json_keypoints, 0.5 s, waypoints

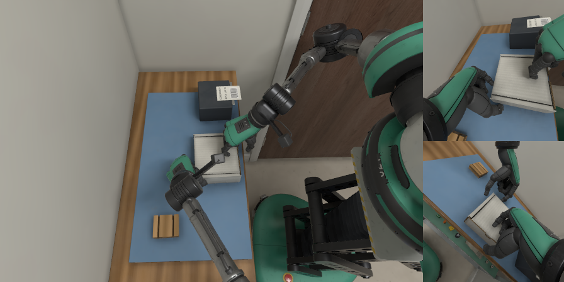R 374 -149 73, -7 -2 -100, 95 30 -7, 32, tips 16 14 125, 15 78 124, 7 43 71, -10 40 64, -21 40 57. L 488 -74 59, -34 -17 -92, -62 78 9, 33, tips 15 -13 124, 15 -80 125, 6 -43 74, -10 -40 66, -21 -39 60. Base. Camera 437 240 799, 2 -50 -87, -100 -6 1
{"right": {"points": [381.5, -146.1, 193.2, 349.1, -156.6, 75.3, 398.1, -140.9, 71.7], "thumb": [15.7, 14.0, 124.6], "index": [14.9, 77.7, 124.4], "middle": [6.6, 43.5, 71.5], "ring": [-9.8, 40.2, 63.8], "little": [-21.1, 39.6, 57.5]}, "left": {"points": [529.2, -54.0, 170.4, 471.7, -53.4, 61.7, 504.9, -95.1, 57.1], "thumb": [14.7, -13.4, 124.5], "index": [15.1, -80.3, 125.0], "middle": [6.2, -43.4, 73.9], "ring": [-9.7, -40.2, 65.7], "little": [-21.1, -39.2, 59.6]}, "base": [0.0, 0.0, 0.000]}

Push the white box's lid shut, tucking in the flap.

{"right": {"points": [383.6, -154.8, 217.4, 354.9, -156.9, 99.5, 389.8, -148.9, 96.3], "thumb": [14.6, 26.3, 124.6], "index": [14.9, 65.8, 125.6], "middle": [6.6, 43.5, 74.5], "ring": [-9.8, 40.2, 65.8], "little": [-21.1, 38.6, 59.5]}, "left": {"points": [529.4, -54.2, 170.3, 472.0, -53.8, 61.6, 504.7, -95.0, 57.0], "thumb": [14.5, -13.3, 124.4], "index": [15.1, -80.4, 125.0], "middle": [6.1, -43.3, 73.3], "little": [-20.9, -39.2, 59.7]}, "base": [0.0, -0.1, 0.000]}
